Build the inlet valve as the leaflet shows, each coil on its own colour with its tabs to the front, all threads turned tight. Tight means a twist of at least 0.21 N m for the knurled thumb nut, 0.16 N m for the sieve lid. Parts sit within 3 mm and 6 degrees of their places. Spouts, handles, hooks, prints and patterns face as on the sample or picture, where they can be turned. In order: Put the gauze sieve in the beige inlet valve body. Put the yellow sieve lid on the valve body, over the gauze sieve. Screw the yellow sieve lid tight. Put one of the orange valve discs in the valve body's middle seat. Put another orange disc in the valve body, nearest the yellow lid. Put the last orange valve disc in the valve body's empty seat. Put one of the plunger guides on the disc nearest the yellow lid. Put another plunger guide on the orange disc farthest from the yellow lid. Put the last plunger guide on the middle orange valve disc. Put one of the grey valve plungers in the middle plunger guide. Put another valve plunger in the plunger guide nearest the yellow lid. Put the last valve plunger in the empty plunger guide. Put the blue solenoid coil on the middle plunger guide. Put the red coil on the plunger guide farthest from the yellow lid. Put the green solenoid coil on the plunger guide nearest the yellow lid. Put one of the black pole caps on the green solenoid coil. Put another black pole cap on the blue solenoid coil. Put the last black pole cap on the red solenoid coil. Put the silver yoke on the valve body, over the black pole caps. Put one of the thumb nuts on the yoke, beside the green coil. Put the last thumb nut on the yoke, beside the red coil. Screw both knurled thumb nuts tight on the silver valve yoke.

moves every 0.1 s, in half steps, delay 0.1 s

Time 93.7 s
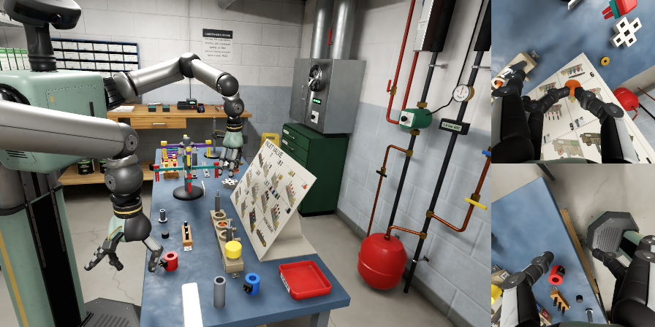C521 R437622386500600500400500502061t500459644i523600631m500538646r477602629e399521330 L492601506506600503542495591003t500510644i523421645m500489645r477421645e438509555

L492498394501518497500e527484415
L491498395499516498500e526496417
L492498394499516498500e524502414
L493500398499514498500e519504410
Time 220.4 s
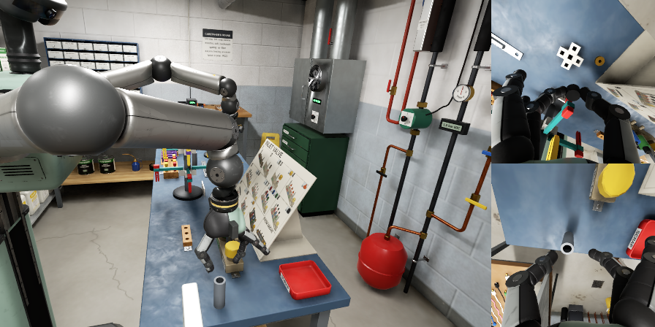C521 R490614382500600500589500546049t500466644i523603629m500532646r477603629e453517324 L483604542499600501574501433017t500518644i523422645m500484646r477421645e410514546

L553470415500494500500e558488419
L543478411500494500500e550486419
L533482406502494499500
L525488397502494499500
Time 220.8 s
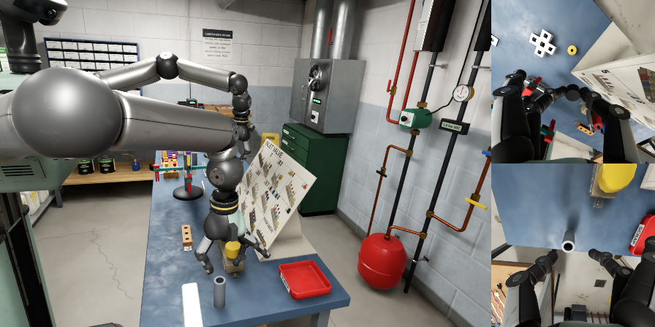C521 R490615382500600500589500545049t500466644i523603629m500532646r477603629e452518323 L496598520499600501578502437017t500518644i523422645m500484646r477422645e423510526

L512496395500494500500e531494436
L502502395500496500500e523492443
L492508397500496500500
L484512399500496500500
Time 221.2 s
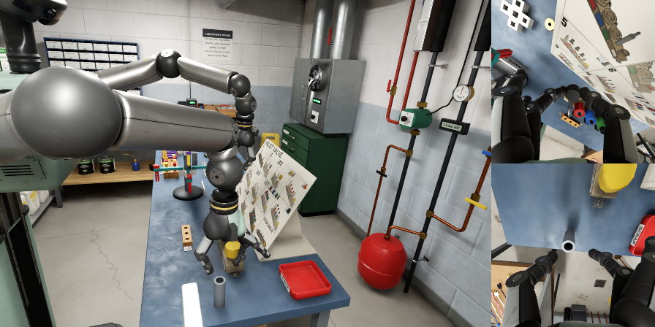C521 R490614381500600500589500545049t500466644i523603629m500532646r477603629e452518323 L498598499499600502580502439017t500518644i523422645m500484646r477422645e427508517

L477516399500496500500e513502461
R498498501 L472518402e512498459
L467520403500498500500e513504461
L466520401
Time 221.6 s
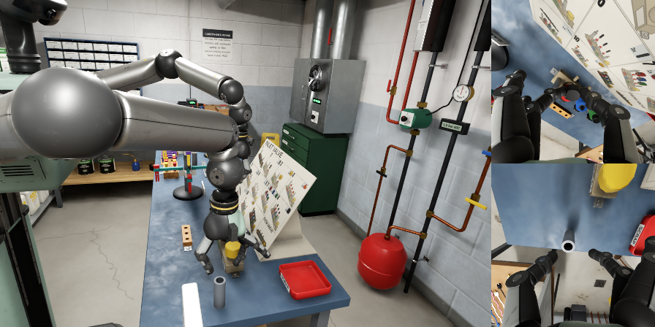C521 R490615381500600500589500545049t500466644i523603629m500532646r477603629e452518323 L493602477498600502581503442017t500519644i523422645m500484646r477423645e430508509

L465524404498498501500
L464530409498496501500
L474534436
L481536458
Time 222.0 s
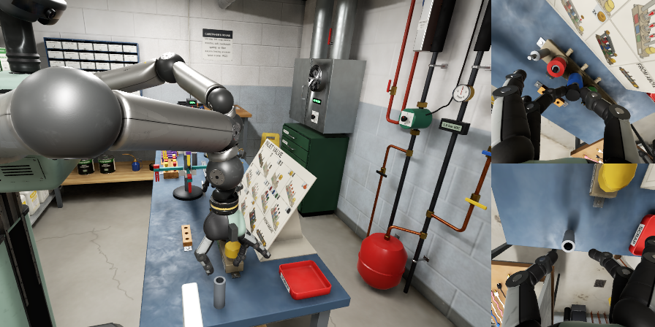C521 R490615381500600500589500545049t500466644i523603629m500532646r477603629e452518323 L486609454498600502583503444017t500519644i523422645m500484646r477423645e433512499

L489522483
hold
hold
hold
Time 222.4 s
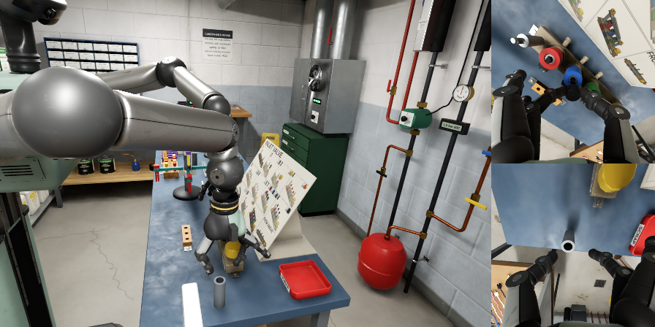C521 R490615382500600500589500545049t500466644i523603629m500532646r477603629e452518323 L485612452498600501583503444017t500519644i523422645m500484646r477423645e434514498

hold
hold
R497498502 L498498504
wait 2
R497496502
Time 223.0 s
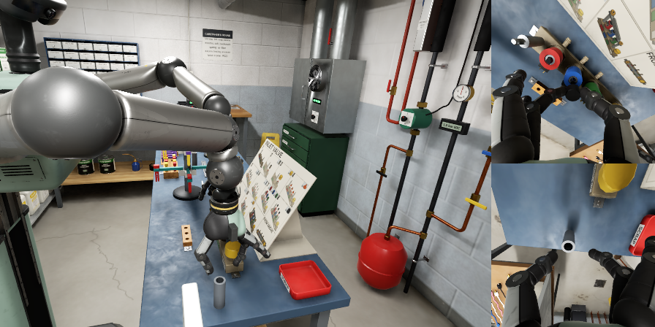C521 R490615382500600500589500545049t500466644i523603629m500532646r477603629e452518323 L485612452498600501583503444017t500519644i523422645m500484646r477423645e434514498

L497500502
hold
L498504504501500497500
L499514506500500496500
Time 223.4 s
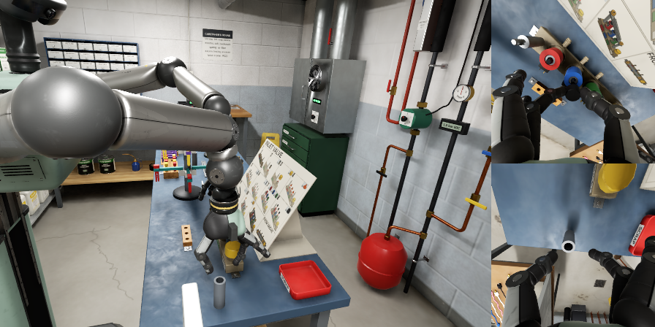C521 R490614382500600500589500545049t500466644i523603629m500532646r477603629e452518323 L485613453498600501583502444017t500519644i523422645m500484646r477423645e434514499

L498520504498500497500
L498518504
L497514502
L497508502
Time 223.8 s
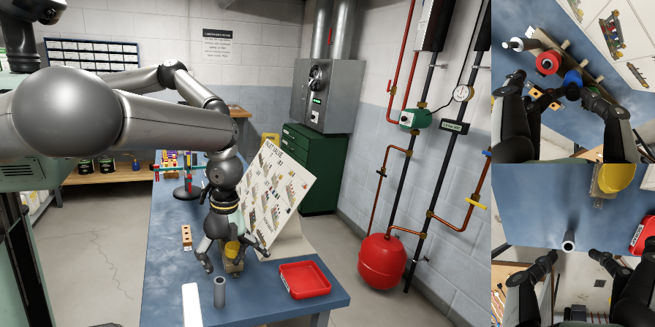C521 R490614382500600500589500545049t500466644i523603629m500532646r477603629e452518323 L485617453500600501583501444017t500519644i523422645m500484646r477423645e434517500

L497506499
L498506501
L497506502
L497504502
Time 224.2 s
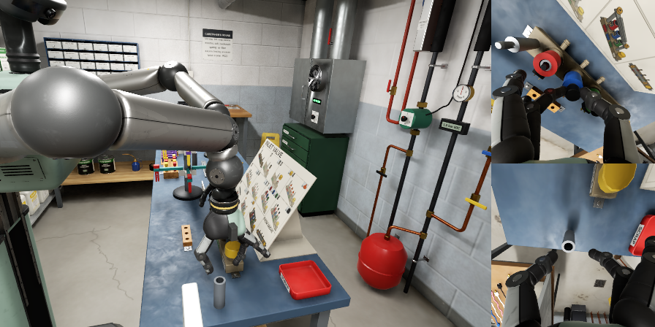C521 R490614382500600500589500545049t500466644i523603629m500532646r477603629e452518323 L485619453500600501583501444017t500519644i523422645m500484646r477423645e435518500

hold
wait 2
L497500499t500495498m500508497
Lt500501500m500501500
Lm500499500
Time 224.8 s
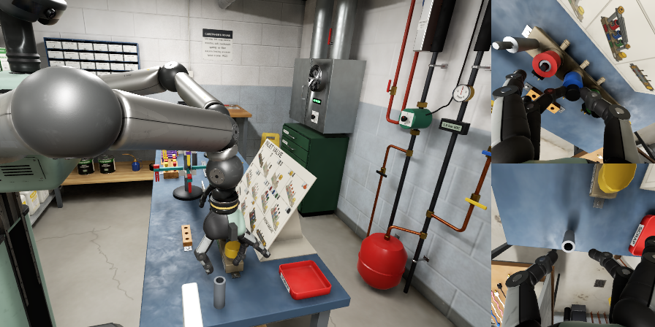C521 R490614382500600500589500545049t500466644i523603629m500532646r477603629e452518323 L485619453500600501583501444018t500519644i523422645m500483646r477423645e435518500

L497498502
L497494502t500501500m500499500
L497488502
L497472502500498500500t500505500i500498499m500495500r500498499
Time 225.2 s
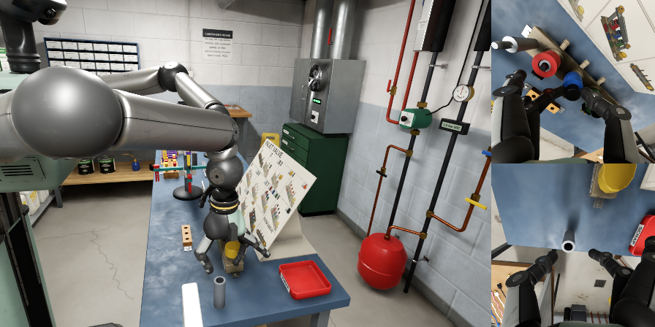C521 R490614382500600500589500545049t500466644i523603629m500532646r477603629e452518323 L485619453500600501583501444021t500520644i523422645m500481646r477423645e435518500

L499456506500490500500t500509500i500487493m500490500r500487493
L502448525500470500500t500512500i500486492m500488500r500484491
L505450546500450500500i500486492r500484491e485472526
L508466558499436498500i500489492r500487491e488478526
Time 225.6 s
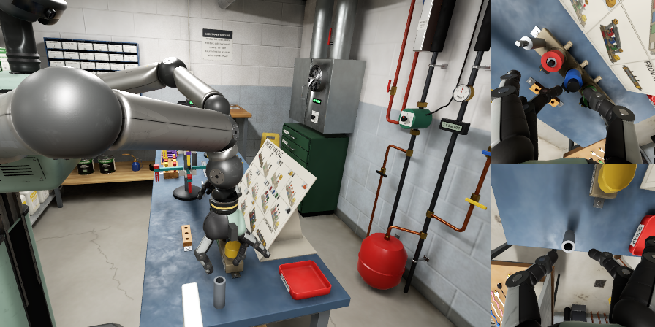C521 R490614381500600500589500545049t500466644i523603629m500532646r477603629e452518323 L486611455500600501588501453036t500527644i523413641m500474646r477413641e433514502

L509486560500428500500i500490492r500491493e491494527
L507496557500426500500i500492493r500496496e493498523
L509496556502424499500r500496496e494504525
L509494560502424499500e493510530
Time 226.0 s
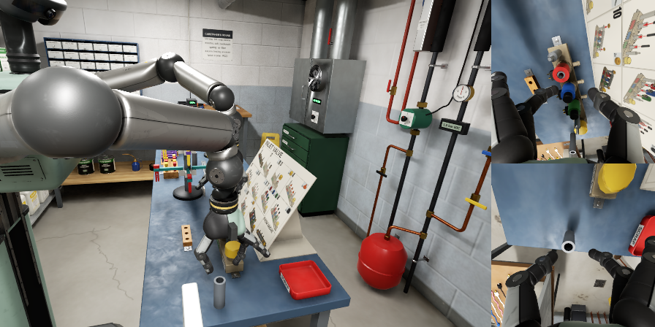C521 R490614382500600500589500545049t500466644i523603629m500532646r477603629e452518323 L489607469500600500599500511047t500533644i523400631m500469646r477400632e430511511

L509496567499428498500e493502526
L510494569499440498500i500499499e490498525
L509494560500458500500e493502519
L503496536500478500500
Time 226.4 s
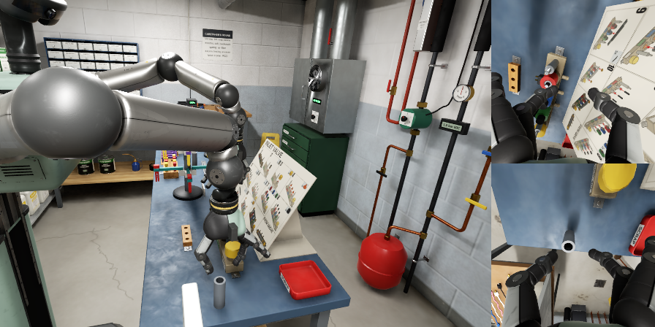C521 R490614382500600500589500545049t500466644i523603629m500532646r477603629e452518323 L491606482500600500584500554047t500533644i523398629m500469646r477398629e428511516

hold
hold
hold
hold
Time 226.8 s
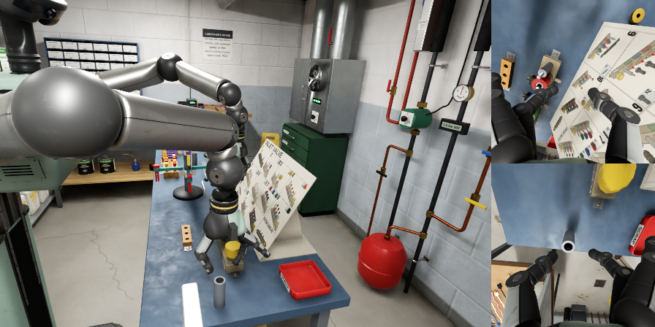C521 R490614382500600500589500545049t500466644i523603629m500532646r477603629e452518323 L492605486500600500579500562047t500533644i523398629m500469646r477398629e427511518

hold
B500503497
B498514489
B497528478
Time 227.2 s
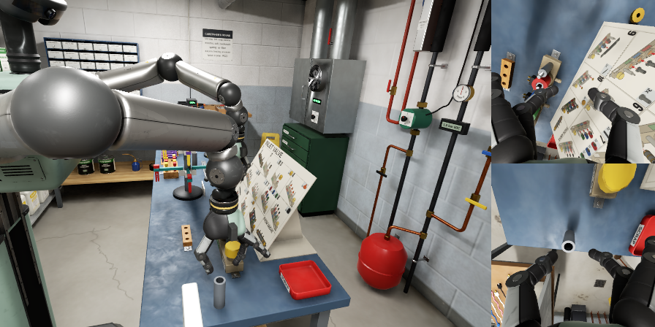C521 R490614381500600500589500545049t500466644i523603629m500532646r477603629e452518323 L492605486500600500579500561047t500533644i523398629m500469646r477398629e428511518

B496541468
B495551461
B494558456
B494560454
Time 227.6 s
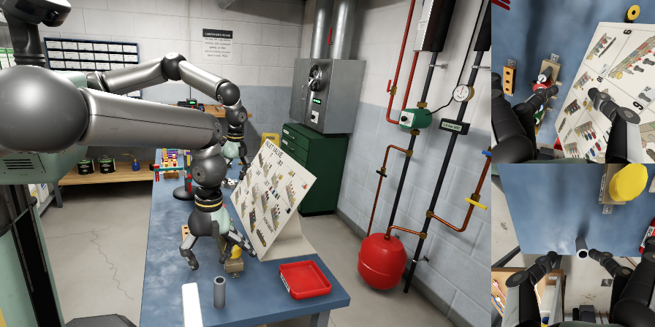C521 R478614386500600500594500535049t500466644i523603629m500532646r477603629e431518334 L491605489500600500585500552047t500533644i523398629m500469646r477398629e431511530

B495556456
B496548462
R500502496500500500500 B497538470
B498524480
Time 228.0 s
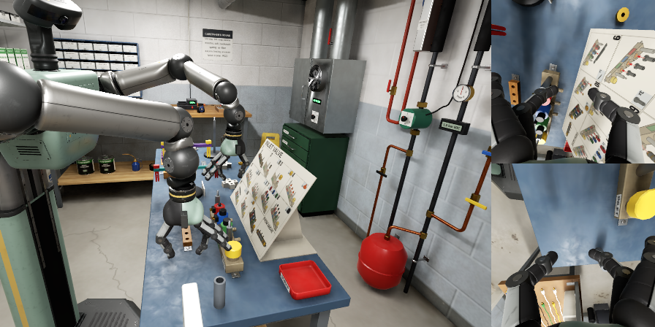C521 R465614392500600500597500524049t500466644i523603629m500532646r477603629e415518343 L490605493500600500591500542047t500533644i523398629m500469646r477398629e434511538

R500500496 B499511490
hold
hold
hold
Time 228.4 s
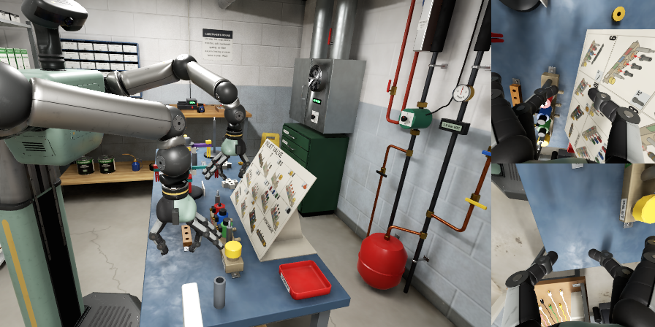C521 R461614393500600500598500520049t500466644i523603629m500532646r477603629e409518347 L490606494500600500592500539047t500533644i523398629m500469646r477398629e436511541

hold
hold
hold
hold
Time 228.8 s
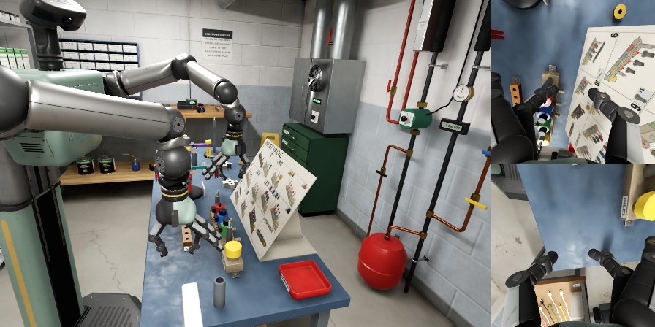C521 R461614393500600500598500520049t500466644i523603629m500532646r477603629e409518347 L490605493500600500592500539047t500533644i523398629m500469646r477398629e436511541

hold
L498474501
L498446504
L497420507e479446489
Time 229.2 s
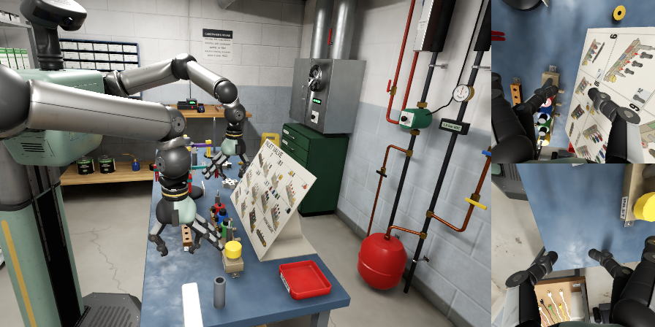C521 R462614393500600500598500520049t500466644i523603629m500532646r477603629e409518347 L490602493500600500592500539047t500533644i523398629m500469646r477398629e435508541

L497404514e473434487
L497398525e469434489
L498406539e468440494
L504420563
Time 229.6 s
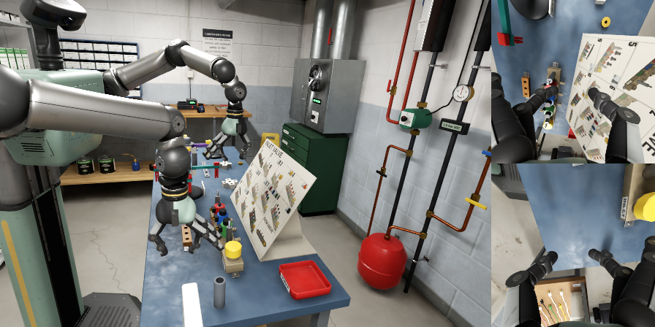C521 R461614393500600500598500520049t500466644i523603629m500532646r477603629e409518347 L490581497500600500592500539047t500533644i523397629m500469646r477398629e428493540

L508444585
L507478597500502500500
L508504603
L508524603
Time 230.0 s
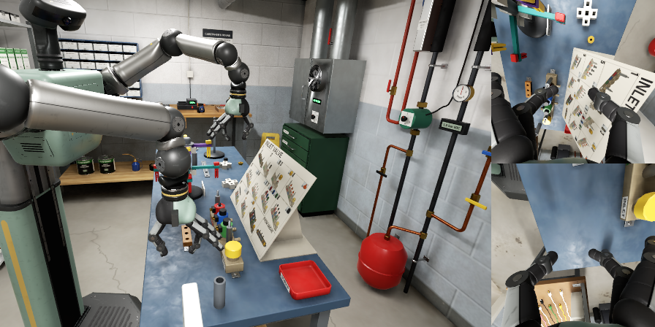C521 R461614393500600500598500520049t500466644i523603629m500532646r477603629e409518347 L492572515500600500593500538047t500533644i523397629m500469646r477398629e423490550

L507534602
L507540597500502500500
L507538597
L505538598500502500500
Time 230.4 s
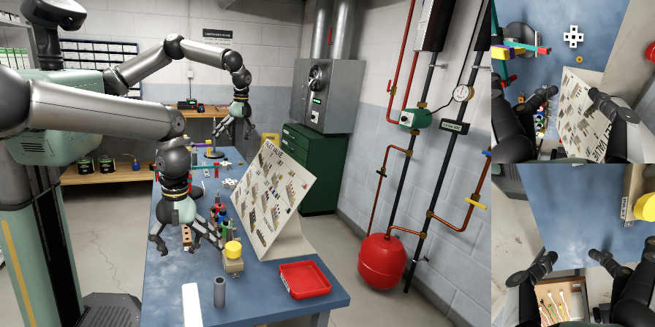C521 R461614393500600500598500520049t500466644i523603629m500532646r477603629e409518347 L494579535500600500593500537047t500533644i523397629m500469646r477398629e423493559

L502540598
L500540597500502500500
L494538596e496538543
L486540594
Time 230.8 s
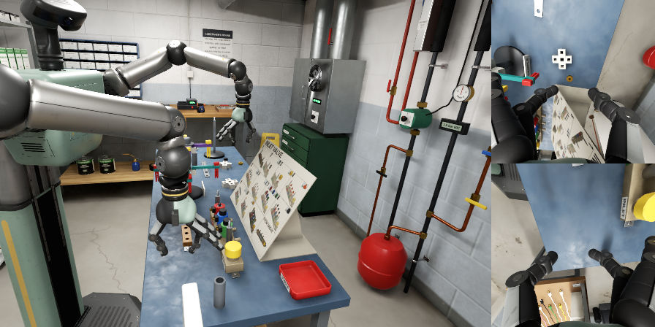C521 R461614393500600500598500520049t500466644i523603629m500532646r477603629e409518347 L496588557500600500593501536047t500533644i523397629m500469646r477398629e422499568

L478540597502502499500
L474538594e484532546
L472538591499502498500e483542548
L470538592e484540543
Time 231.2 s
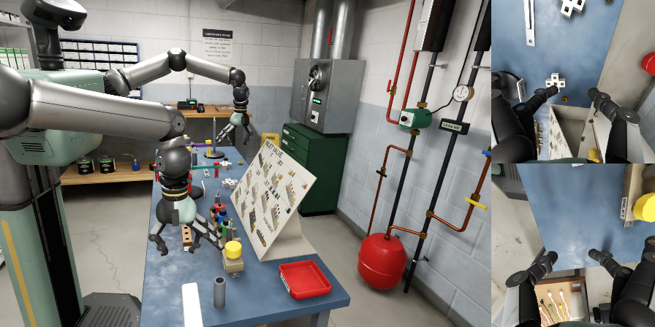C521 R461614393500600500598500520049t500466644i523603629m500532646r477603629e409518347 L491598581500600500594500534047t500533644i523397629m500469646r477398629e417508583

R498498501 L470540592500502500500e485538536
L469540593e487540532
L469540593e488544529
L469538590e491540522
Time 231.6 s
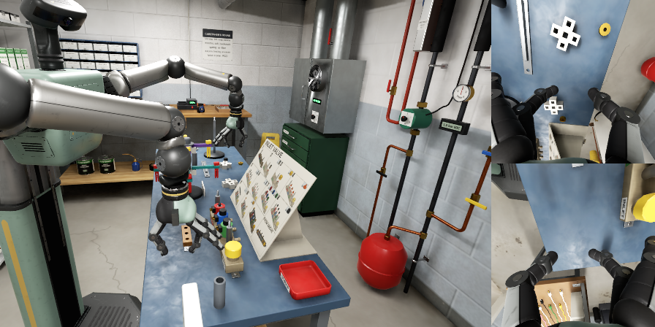C521 R461614393500600500598500520049t500466644i523603629m500532646r477603629e409518347 L485606599500600499594500533047t500533644i523397629m500469646r477398629e413514589

L468538588500502500500e495542518
L468538591e497544514
L467538590e503544508
L464538586e504544507
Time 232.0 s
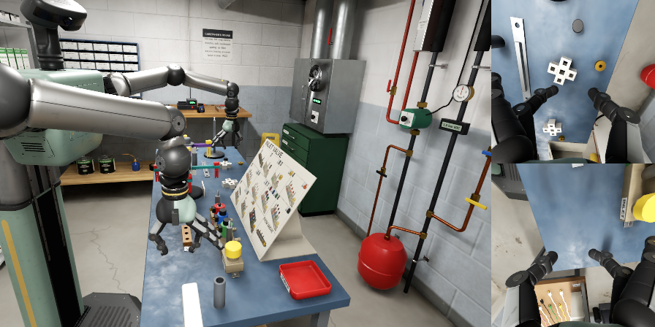C521 R461614393500600500598500520049t500466644i523603629m500532646r477603629e409518347 L478616622500600500595500532047t500533644i523397629m500469646r477398629e411525595

L463540580e508546502
L467544563e511544498
L478540537e512538493
L489524516e510526494
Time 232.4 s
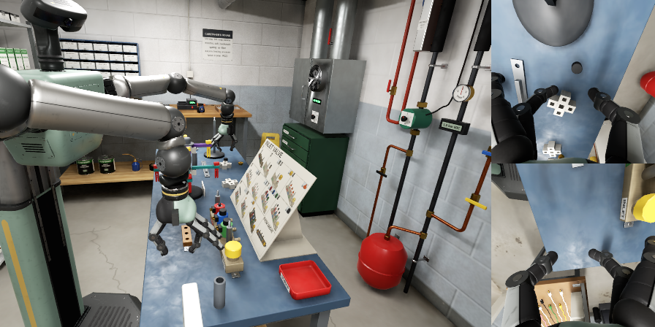C521 R461614394500600500598500520049t500466644i523603629m500532646r477603629e409518347 L471625637499600500595501532047t500533644i523397629m500469646r477398629e411532596

Le507512496
hold
hold
hold
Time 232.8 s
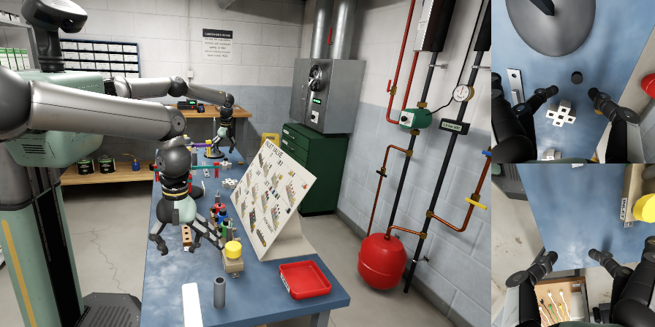C521 R461614393500600500598500520049t500466644i523603629m500532646r477603629e409519347 L470628639500600500595500532047t500533644i523397629m500469646r477398629e412535595

hold
L495498496
L496498493
hold
